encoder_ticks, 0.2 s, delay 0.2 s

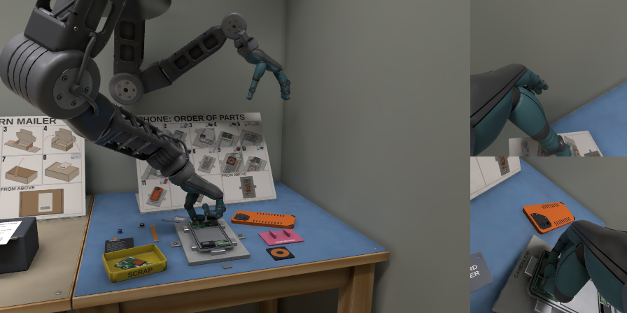R joints -31 1 -48 88 -63 -52 76, 171 45 20, 0 1 -100, 100 -4 0, 0, tips 17 37 103, 19 56 104, 6 43 72, -10 41 64. L joints -11 19 -8 139 6 -88 20, 402 220 327, 0 0 -100, -100 0 0, 96, tips 15 12 123, 21 -106 124, 4 -106 125, -13 -107 122. Torso joints 590. Base. Camera -23 -805 368, 30 93 -20, 95 -30 1
1695,2054,1499,3048,1329,1461,2916,0,17,37,103,19,56,104,6,43,72,-10,41,64,1918,2264,1954,3633,2118,1041,2271,96,15,12,123,21,-106,124,4,-106,125,-13,-107,122,590,0,0,2048

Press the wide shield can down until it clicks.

1679,2067,1494,3096,1349,1452,2868,0,17,35,107,19,59,108,6,43,75,-10,41,66,1919,2264,1955,3634,2118,1039,2271,96,15,12,123,21,-106,124,4,-106,125,-13,-107,122,590,0,0,2048
